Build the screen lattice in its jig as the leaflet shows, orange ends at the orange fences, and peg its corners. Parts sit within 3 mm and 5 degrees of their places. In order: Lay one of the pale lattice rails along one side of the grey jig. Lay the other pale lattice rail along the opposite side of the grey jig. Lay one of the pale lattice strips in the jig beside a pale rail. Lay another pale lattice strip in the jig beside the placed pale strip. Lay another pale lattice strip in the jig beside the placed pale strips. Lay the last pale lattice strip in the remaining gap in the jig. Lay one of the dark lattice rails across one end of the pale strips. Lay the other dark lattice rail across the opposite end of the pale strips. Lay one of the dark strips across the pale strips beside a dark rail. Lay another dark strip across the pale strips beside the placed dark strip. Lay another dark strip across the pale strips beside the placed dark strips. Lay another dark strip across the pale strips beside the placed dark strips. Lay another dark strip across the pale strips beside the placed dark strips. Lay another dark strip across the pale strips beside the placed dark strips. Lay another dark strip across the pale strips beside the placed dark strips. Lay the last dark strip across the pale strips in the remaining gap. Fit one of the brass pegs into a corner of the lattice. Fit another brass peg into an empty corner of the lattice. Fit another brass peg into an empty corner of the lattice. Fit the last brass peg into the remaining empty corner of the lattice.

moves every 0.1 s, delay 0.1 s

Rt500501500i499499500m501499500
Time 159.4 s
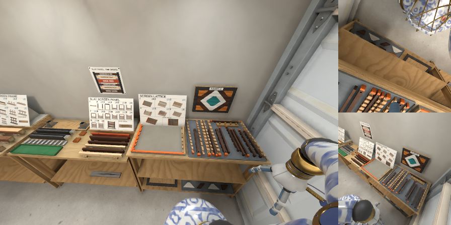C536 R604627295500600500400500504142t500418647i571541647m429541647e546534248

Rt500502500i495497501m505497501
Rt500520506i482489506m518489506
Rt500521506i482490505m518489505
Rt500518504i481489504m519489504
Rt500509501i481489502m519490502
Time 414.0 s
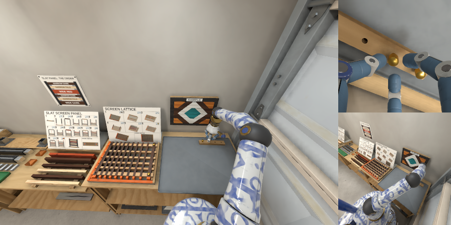C536 R580670396499600499400499504025t500479647i518510646m483510647e580577320

hold
hold
hold
R500502500
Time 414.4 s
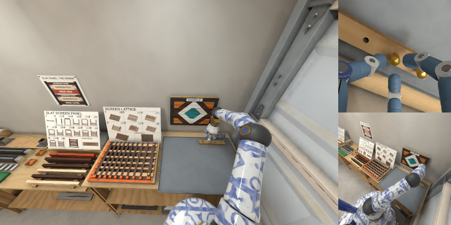C536 R580670396499600500400499504025t500479647i518510646m483510647e580577320

R500505500
R500508500
R500510500
R500509500
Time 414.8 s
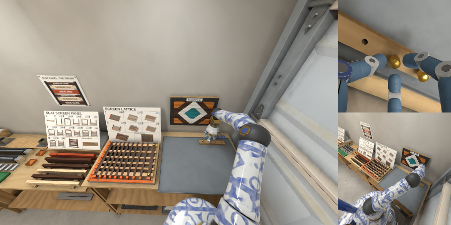C536 R580673396499600500400499504025t500479647i518510646m483510647e580579321

R500507500
hold
R500501500
hold
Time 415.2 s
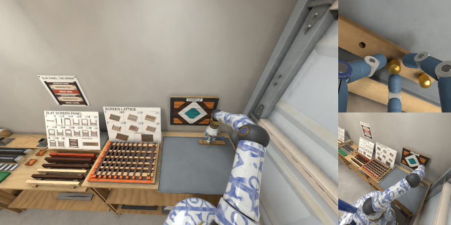C536 R580675396499600500400499504025t500479647i518510646m483510647e580580321

hold
Rt500505500i496498500m505497500
hold
Rt500505500m505497500
Rt500505500i496498500m505497500
Rt500505500i496498500m505497500
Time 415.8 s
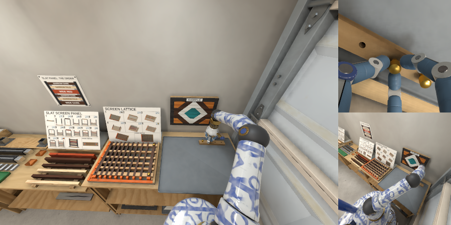C536 R580675396499600500400499504015t500485647i514508646m487507647e580580321

Rt500500499i498499500m501500499
Rt500505497i493496496m508495495
Rt500511494i486492491m515491490
Rt500515492i482489488m520489487
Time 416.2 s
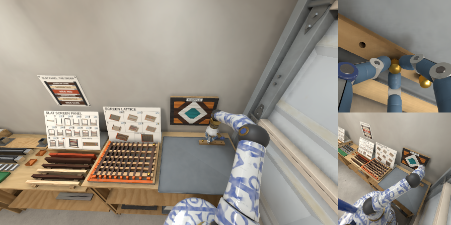C536 R580675396499600500400499504011t500486646i512507646m489506646e580580321

Rt500510495i488493493m514493492
hold
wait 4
R500499500
R500496500
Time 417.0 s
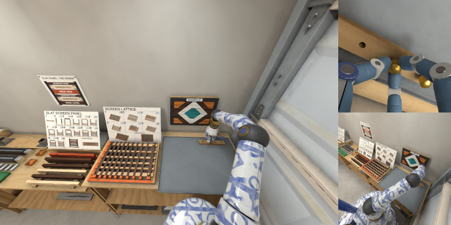C536 R580675396499600500400499504011t500487646i512507646m489506646e580580321

R500492500
R496482498
R489468495
R475465489
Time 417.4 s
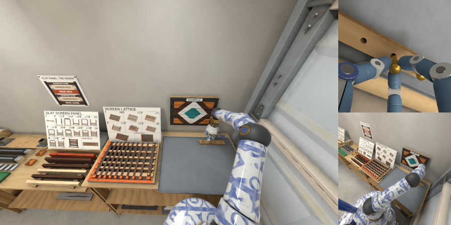C536 R578667395499600500400499504011t500487646i512507646m489506646e579575319

R457473483t500510495i488492492m514492492
R443485477500500501500t500512494i486491491m515491490e483472486
R437494474t500513493i484490490m517490489e481475488
R433498472t500514493i483489490m518490489e476478492
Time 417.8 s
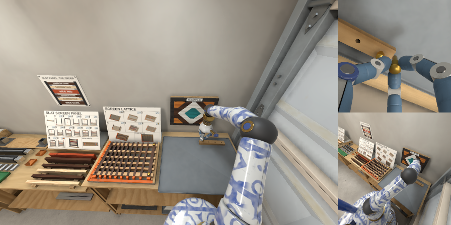C536 R560660388499600501400499504010t500487646i512507646m490506646e574565314

R432499473e473482494
R433499473e473485496
R433500472e472488497
R433500472
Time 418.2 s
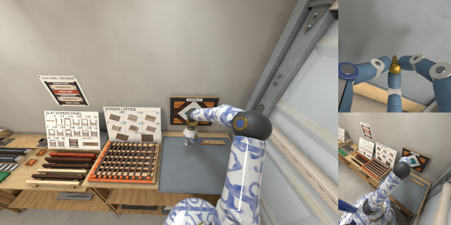C536 R528660374499600501400499504010t500487646i512507646m490506646e559556311

R434499473
R434499473t500512494i486491491m515492491
R434500473t500513493i484490489m517491489
R434500473t500514493i483489489m518490489
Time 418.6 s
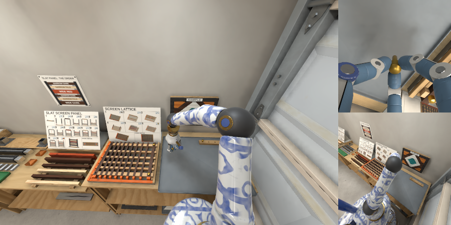C536 R504659364499600500400499504010t500487646i512507646m490506646e549553311

R433500473
R433500473
R434500473
R433500472
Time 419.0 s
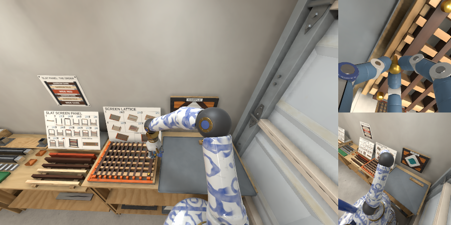C536 R476659352500600500400500504010t500487646i512507646m490506646e534554312

R433500472
R434500473e460516503
R434500473e458519502
R437500474e457520498
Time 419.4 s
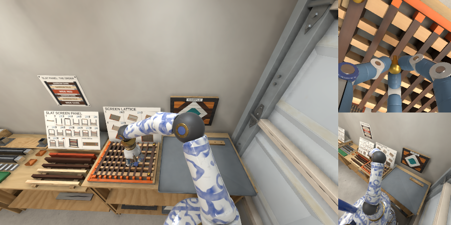C536 R444660339500600499400500504010t500487646i512507646m490506646e512561313

R442500476e459520495
R455500482e468517495
R473499489
R488499495
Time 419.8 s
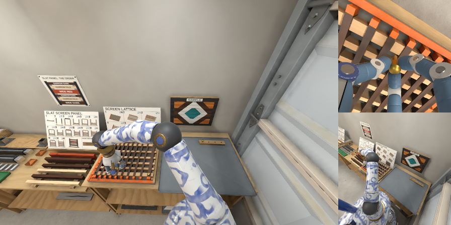C536 R426660332500600499400500504010t500487646i512507646m490506646e500568312

Rt500512494i486491491m514491491
R499500500t500510495i489492493m512493493
hold
hold
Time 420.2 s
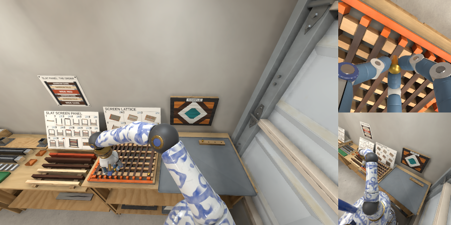C536 R424660331499600499400499504010t500487646i513507646m490506646e498569311

B500502500
B500509500
B500519500
B500529500
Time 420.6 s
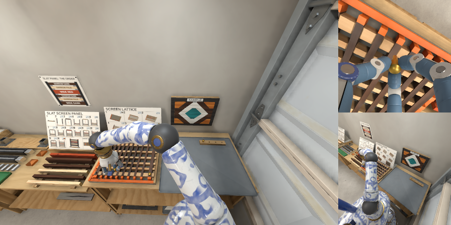C536 R424660331499600499400499504010t500487646i513507646m490506646e498569311

B500536501
B500540501
B500541501
B499540501
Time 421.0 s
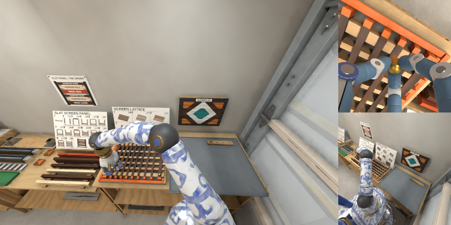C536 R424660331499600499400499504010t500487646i513507646m490506646e498569311

B499536500
B500530500
B500520500
R502499500 B500511500
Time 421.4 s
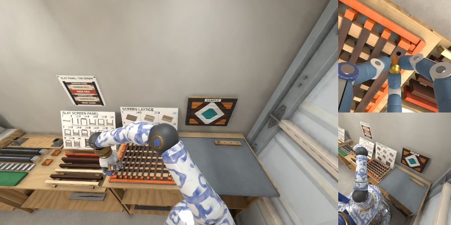C536 R424660331499600499400499504010t500487646i513507646m490506646e499569311

hold
hold
hold
hold
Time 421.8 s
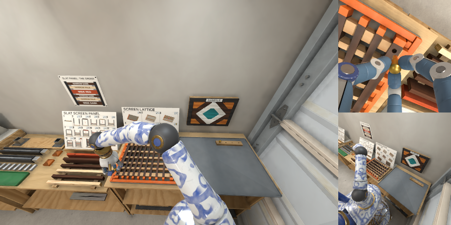C536 R424660331499600499400499504010t500487646i513507646m490506646e498569311

R500503501
R500506502
R499509502
R500510501
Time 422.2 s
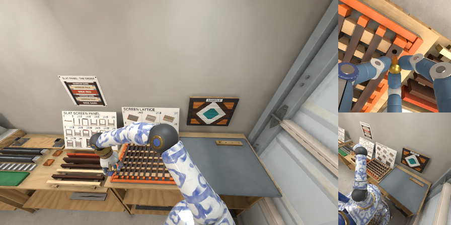C536 R424662331499600499400499504010t500487646i513507646m490506646e498570312

R500509501i488492493m511492493
R500506500
R500503500
hold
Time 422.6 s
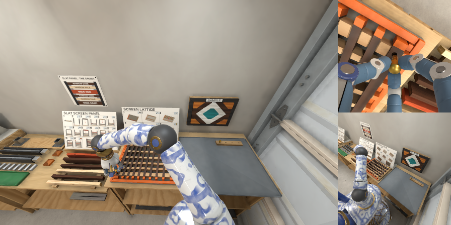C536 R424665331499600499400499504011t500486646i513507646m490505646e497571312

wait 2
R500500500
R500501500
R501503500
R501505500
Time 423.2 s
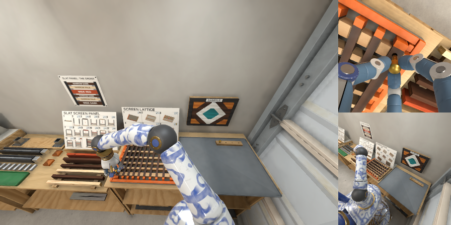C536 R424665332499600499400499504011t500486646i513507646m490505646e497571312

R500505500
R500505500
R500505500
R500505500
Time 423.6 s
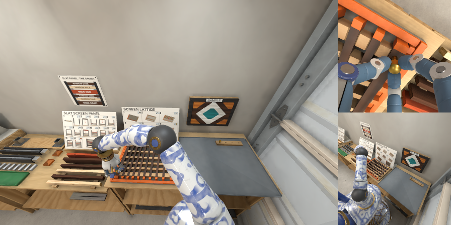C536 R424668332499600499400499504011t500486646i513507646m490505646e496573313

R500505500
R500505500
R500504500
R500502500
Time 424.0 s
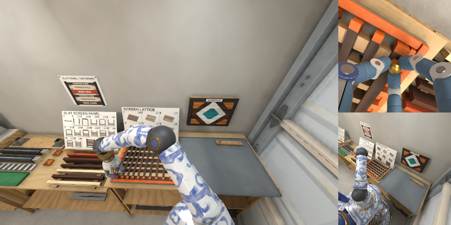C536 R424670332499600499400499504011t500486646i513507646m490505646e496573313

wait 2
Rt500508496i491494495m508495495
Rt500503499i497498499m503498499
Rt500499500i501500500m499500500
Rt500499500i501500500m499500500
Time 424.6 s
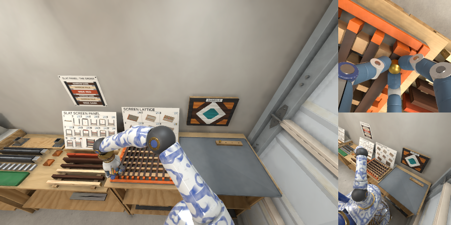C536 R424671332499600499400499504012t500486646i513507646m489506647e496574313

Rt500498499i502501499m499501499
Rt500498499m498501499
Rt500496500i504502500m495503500
Ri503502501
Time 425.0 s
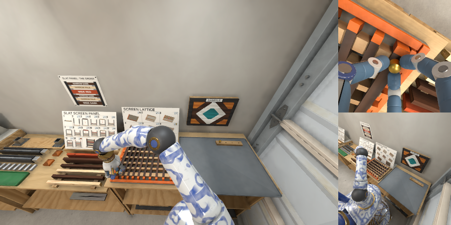C536 R424671332499600499400499504016t500484646i515508646m487507646e496574313

Rm496503501
Rm498502500
Rt500499500
R500499500
R500498500
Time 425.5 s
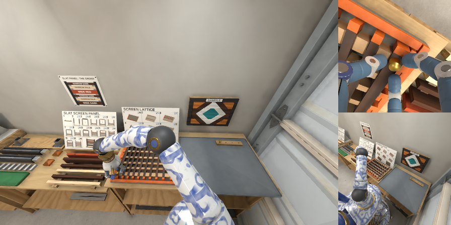C536 R424670332499600499400499504024t500480646i518510646m482510647e496574313

hold
hold
hold
R501497500
R501494500
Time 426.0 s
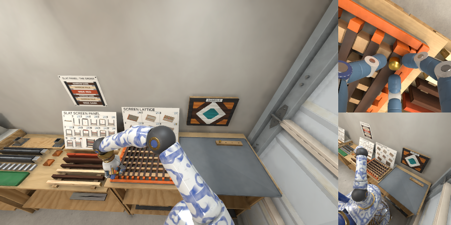C536 R424670332499600499400499504025t500480646i518510646m482510646e496573313

R500492500
R502492501
R510494503
R521497507
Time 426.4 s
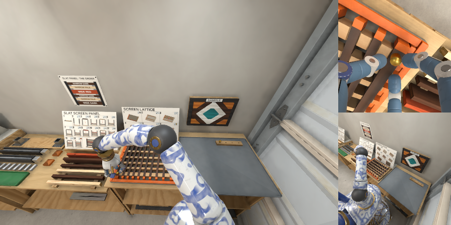C536 R425667332499600499400499504025t500480646i518510646m482510646e497572313

R537499513500501499500
R551500518
R560500521500501500500
R564500522500501500500
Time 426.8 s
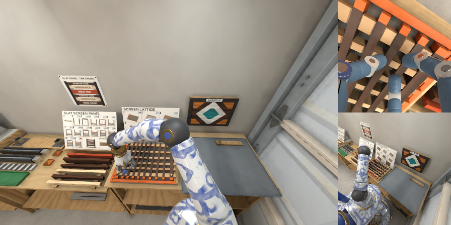C536 R441667338499600500400499505025t500480646i518510646m482510646e507565314

R565499523499502500500e544484503
R564499522499502499500e542488502
R565500523
R564500522500501499500
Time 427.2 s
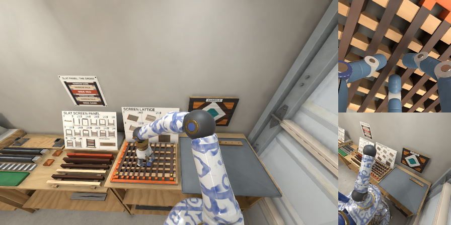C536 R468667347499600500400499507025t500480646i518510646m482510646e525558314

R564500522
R564500522499502499500
R565500523
R563500522500501500500
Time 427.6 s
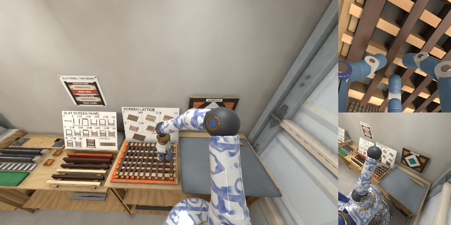C536 R495667357499600500400499509025t500480646i518510646m482510646e541554313

R563500522500501500500
R563499522500502499500
R563500522500502499500e532506498
R564500522
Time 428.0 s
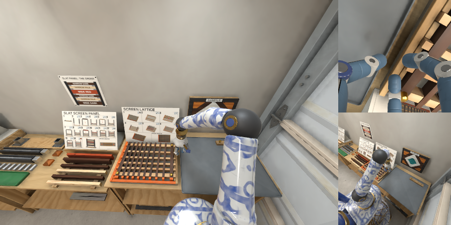C536 R522667367499600500401499511025t500480646i518510646m482510646e555554311

R565501522500501500500
R564500522500502499500
R563500522
R563500522
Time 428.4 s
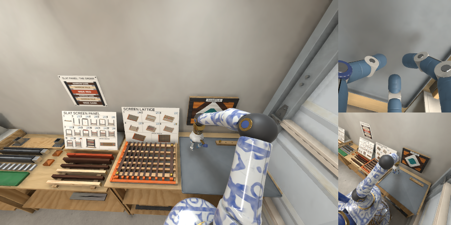C536 R552667378499600499401499513025t500480646i518510646m482510646e570560311

R565500523501501500500
R564500523501502500500
R564500522500502499500
R562501522
